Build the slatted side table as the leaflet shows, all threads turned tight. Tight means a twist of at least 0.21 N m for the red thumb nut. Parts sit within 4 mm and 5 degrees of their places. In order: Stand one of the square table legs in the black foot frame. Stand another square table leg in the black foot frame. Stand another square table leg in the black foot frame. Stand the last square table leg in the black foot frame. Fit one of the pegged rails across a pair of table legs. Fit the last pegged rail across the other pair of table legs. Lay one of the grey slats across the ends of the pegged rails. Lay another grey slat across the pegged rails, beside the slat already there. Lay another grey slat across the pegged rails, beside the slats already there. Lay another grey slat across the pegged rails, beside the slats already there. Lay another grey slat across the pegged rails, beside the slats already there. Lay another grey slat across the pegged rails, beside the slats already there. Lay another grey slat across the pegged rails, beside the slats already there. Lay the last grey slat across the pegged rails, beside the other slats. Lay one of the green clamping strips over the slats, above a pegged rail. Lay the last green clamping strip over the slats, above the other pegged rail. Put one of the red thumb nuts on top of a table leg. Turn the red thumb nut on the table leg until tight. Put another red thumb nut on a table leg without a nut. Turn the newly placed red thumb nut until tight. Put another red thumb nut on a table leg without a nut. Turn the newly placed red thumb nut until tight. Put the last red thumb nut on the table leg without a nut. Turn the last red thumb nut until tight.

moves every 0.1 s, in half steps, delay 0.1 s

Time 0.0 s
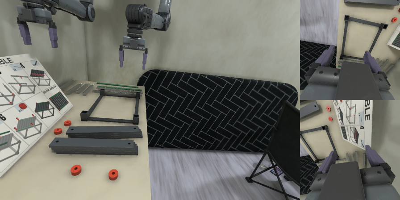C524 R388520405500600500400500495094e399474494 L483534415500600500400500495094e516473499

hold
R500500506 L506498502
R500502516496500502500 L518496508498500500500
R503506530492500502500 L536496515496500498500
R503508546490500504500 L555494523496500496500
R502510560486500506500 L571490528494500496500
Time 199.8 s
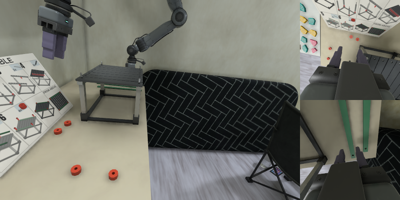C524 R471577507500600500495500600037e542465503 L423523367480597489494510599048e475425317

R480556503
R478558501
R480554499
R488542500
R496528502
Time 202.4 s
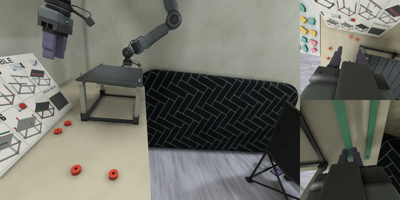C524 R464578504500600500487500599021e535468504 L423523367480598490494510599048e475425317

R487398476502482500500
R487398474500482500500
R487398472500480500500
R485402472500480500500
R483414464500474498500
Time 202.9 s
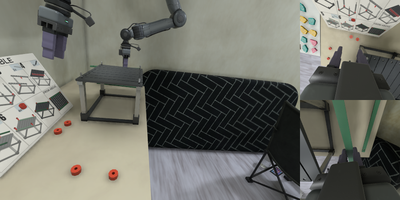C524 R461550497500600500470500595021e543464515 L423523367480598489494510599048e475425317

R477428451500466498500
R470450437500456500500
R466470425498448500500
R460486413498440500500
R456496405498434500500
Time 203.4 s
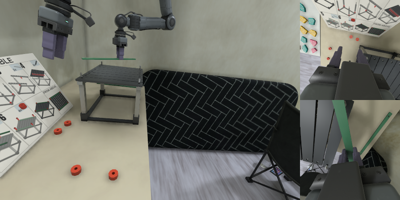C524 R453535480500600500435500576021e529468531 L423523367480597489494510599048e475425317

R456500403500432500500
R458500403500432500500
R458500405498434500500
R460502411498440500500
R466504427498450500500
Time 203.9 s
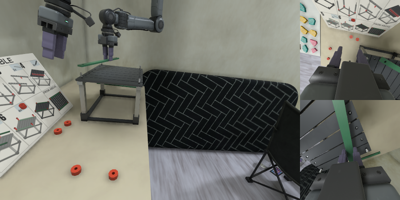C524 R442535454501600500402500522021e508475519 L423523367480597489494510599048e475425317

R475504447498462500500
R485506466498476500500
R494506482498488500500
hold
R500500500
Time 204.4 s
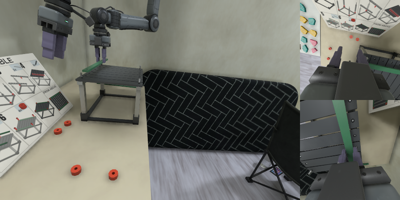C524 R437537443501600500400501495021e499476509 L423523367480597489494510599048e475425317

hold
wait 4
R494500500
R488500498
R480500497
R476500497
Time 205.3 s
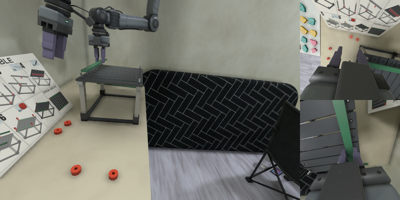C524 R435537443501600500400501495021e498476508 L423523367480597489494510599048e475425317

R478498499
R484500500
R492504500
R498506498
R500510500
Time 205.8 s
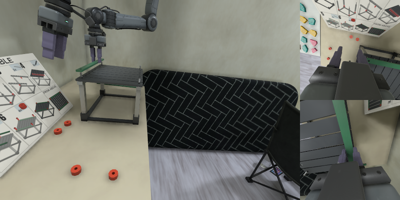C524 R431537443501600500400501496021e495476506 L423523367480597489494510599048e475425317

R500514500
R500512500
R500508500
R500504500
hold
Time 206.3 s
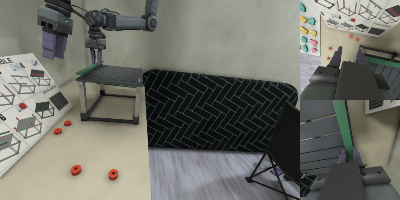C524 R431540443501600500400501496021e495476506 L423523367480597489494510599048e475425317

hold
R500504500
R500508500
R500512500
R500514498
R500512500
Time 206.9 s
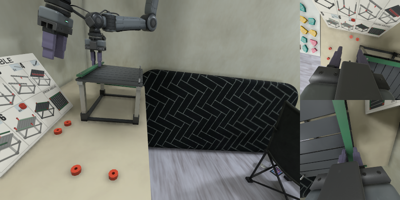C524 R431542443501600500400501496021e495476506 L423523367480597489494510599048e475425317

R500508500
R500504500
hold
R500500500
hold
R500500500500500500515
hold
R500500500
hold
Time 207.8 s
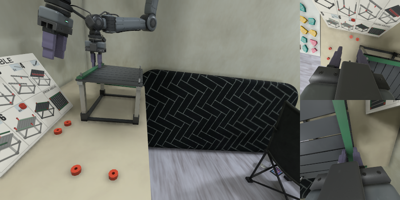C524 R431544443501600500400501495021e494476505 L423523367480597489494510599048e475425317

hold
hold
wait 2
R500494500
R500488502500498500500
R498480512500494500500
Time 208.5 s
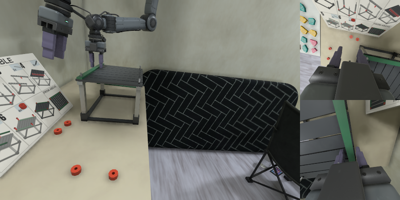C524 R431544443501600500400501496036e494476506 L423523367480597489494510599048e475425317

R499472526500488500500
R495470546500474500500
R494474568502462500500
R492482590502454500500
R493490604500446500500
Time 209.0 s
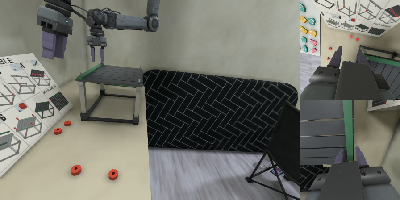C524 R430537453500600500403500477036e499476509 L423523367480597489494510599048e475425317

R491504606500444500500
R491516604500444500500
R490532598500446500500
R492546594500450500500
R492560588500452502500
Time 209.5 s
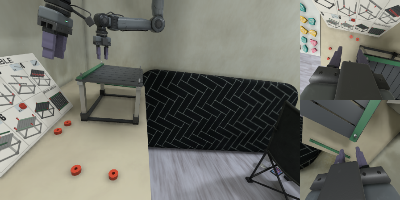C524 R427539481500600500428500431036e509476513 L423523367480598490494509599048e475425317

R492568586500454502500
R492572584500456500500e476494563
R492572582500458500500e470490567
R492572580500458500500e462484573
R492572580500458500500e458482569
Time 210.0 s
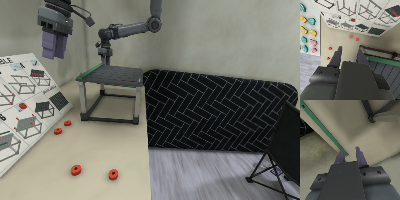C524 R425558505500600500464500407036e503474529 L423523367480597489494510599048e475425317

R492564572500462502500e459482555
R496554562500468502500e465484539
R497538544500476500500e475488525
R497524528500484500500
R498512512
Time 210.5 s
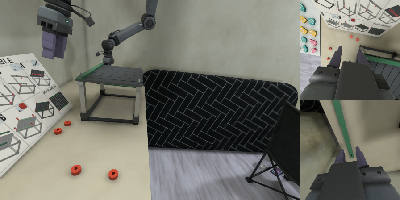C524 R424574523500600500496500400036e493470542 L423523367480597489494510599048e475425317

hold
hold
hold
hold
R504510500
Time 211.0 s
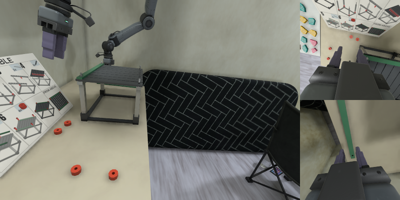C524 R423576525500600500499500400036e492469543 L423523367480597489494510599048e475425317

R508524500
R516542500
R520556501
R522558499
R516552500
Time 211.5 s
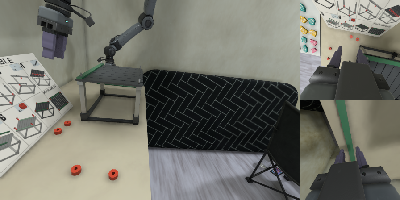C524 R427586525500600500499500400036e489470541 L423523367480597489494510599048e475425317

R510542502
R504530500
R500518500
R500510500
hold
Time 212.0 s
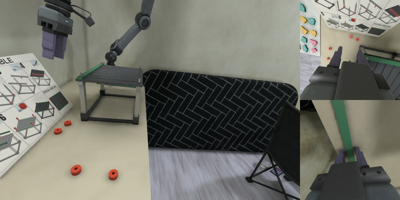C524 R429595525500600500499500400036e484471536 L423523367480597489494510599048e475425317

hold
R500500500500500500464
hold
hold
hold
hold
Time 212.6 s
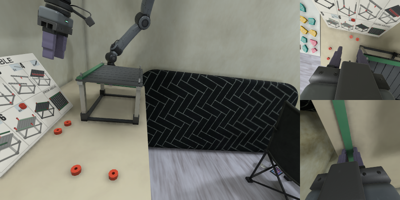C524 R429595525500600500499500400022e483471536 L423523367480597489494510599048e475425317

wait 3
R500494500
R500486498
R504470494500502500500e534502513
R508452488500506500500
R518434482500512500500
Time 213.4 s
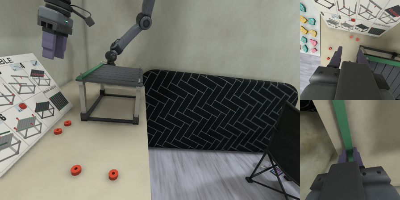C524 R429592524500600500499500400021e487471537 L423523367480597489494510599048e475425317

R519418473500516500500
R523406467500518500500
R525400463500520498500e574500490
R527400461500520498500e571506468
R527400459500520498500e567508450
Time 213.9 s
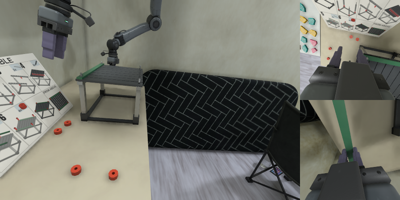C524 R435568516499600500484500401021e507470541 L423523367480598490494509599048e475425317

R527400461500522500500e564510424
R529404459500524500500
R537416453500526498500
R541430443500530498500
R548452431500538498500
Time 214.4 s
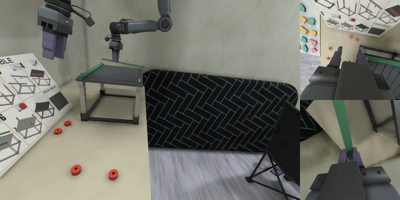C524 R443542505499600500463500407021e524472520 L423523367480598489494510599048e475425317

R554472421500542500500
R558488415500546500500
R562498410498548500500
R566500406498550500500
R568502406498550498500
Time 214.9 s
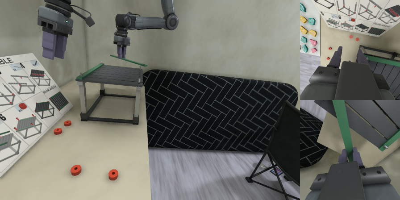C524 R458534484499600501429500430021e532468529 L423523367480598489494510599048e475425317

R566502406498550498500
R564502406498550500500
R562502410498548500500
R560502414498546498500
R552504427498540498500
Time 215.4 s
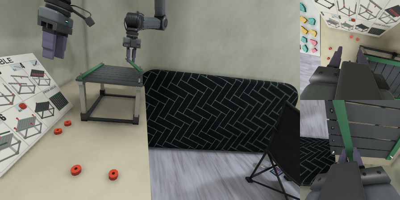C524 R476535459499600501404499471021e514470539 L423523367480597489494510599048e475425317

R539506445500530500500
R521508465500518500500
R512506482498508500500
R506504494498504500500
hold
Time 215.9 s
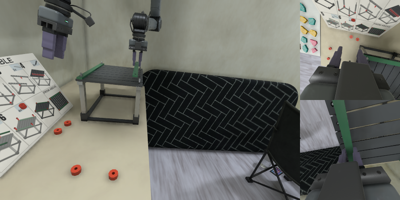C524 R486536446500600500400500495021e506473533 L423523367480597489494510599048e475425317

hold
R498498500
hold
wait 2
R504500500
R510500500
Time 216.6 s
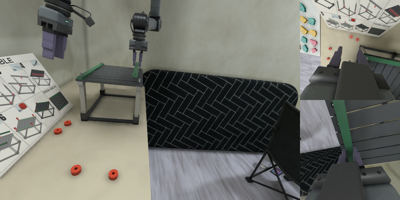C524 R486536446500600500400500496021e506473533 L423523367480597489494510599048e475425317

R516500500
R518500500500498500500
R516502500
R512502500
R508504500
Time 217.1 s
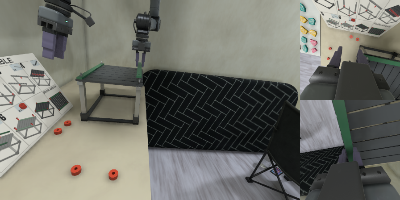C524 R490537445500600500400500495021e504473534 L423523367480597489494510599048e475425317

R502506500
R500510500
R500514498
R500512498
R500508500
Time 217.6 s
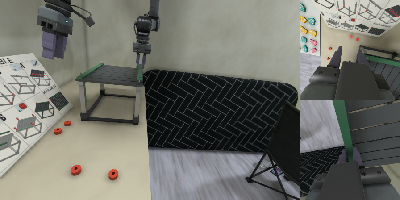C524 R491539445500600500400500495021e503473534 L423523367480597489494510599048e475425317

hold
hold
R498500500
hold
R500500500
hold
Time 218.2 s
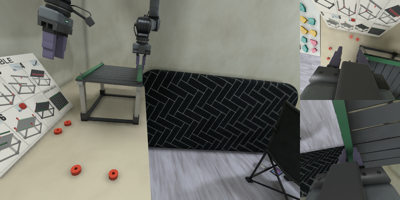C524 R491540445500600500400500495021e503473534 L423523367480597489494510599048e475425317

hold
R500504500
R500508500
R500512500
R500514500
R500512500
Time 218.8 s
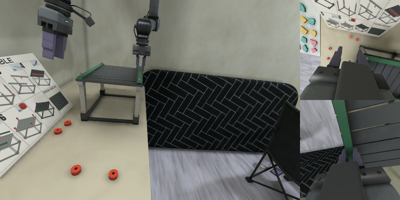C524 R491542445500600500400500495021e503473534 L423523367480597489494510599048e475425317

R500508498
hold
R500502500
hold
hold
R500500500500500500515
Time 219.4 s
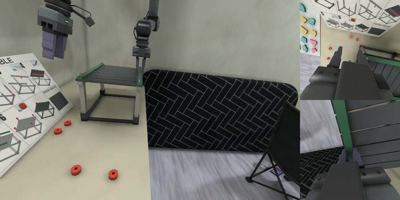C524 R491544445500600500400500495021e502473533 L423523367480597489494510599048e475425317

hold
hold
hold
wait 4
R500494500
R498488502
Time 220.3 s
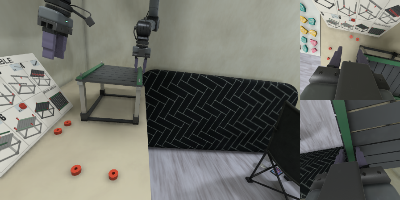C524 R491544445500600500400500495036e502473533 L423523367480597489494510599048e475425317

R492482508500504500500
R482476518500512500500
R467474535502520502500
R453476549502528504500
R438480566502538506500
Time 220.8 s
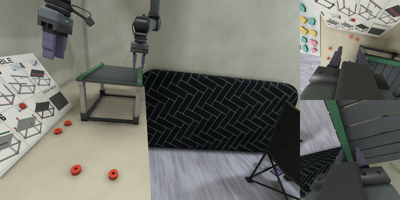C524 R486539450499600501400499504036e505472537 L423523367480597489494510599048e475425317

R428484574500544508500
R424484578500544508500
R424484578500544506500
R424486578500546508500
R424486576500546508500
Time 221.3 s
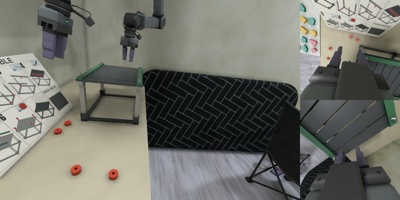C524 R467534470494600502410494542036e515467546 L423523367480598490494509599048e475425317

R422484578500546508500
R424484576498544508500
R422484578498544510500
R422486578498546510500
R422484578498546510500
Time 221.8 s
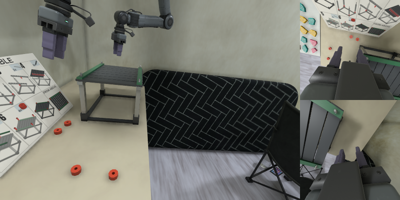C524 R446529491488599505437489576036e527466540 L423523367480597489494510599048e475425317

R422484578496544510500
R422484578496544510500
R426486574496544510500
R432486568496540508500
R441488558496534506500
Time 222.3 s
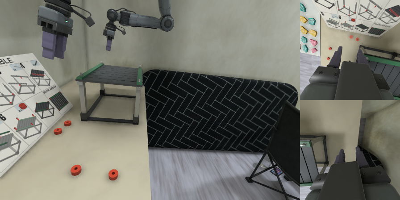C524 R425525513482598508476488596036e524471524 L423523367480597489494510599048e475425317

R457492539496524506500
R475496525498514504500
R488498512500506502500
hold
hold
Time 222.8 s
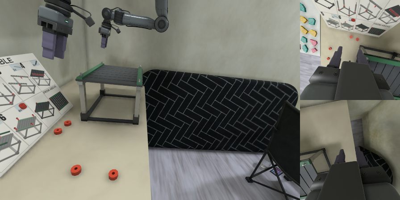C524 R415523524480598508496490599036e517474518 L423523367480597489494510599048e475425317

hold
hold
hold
B498502494
B495506484
B491511472
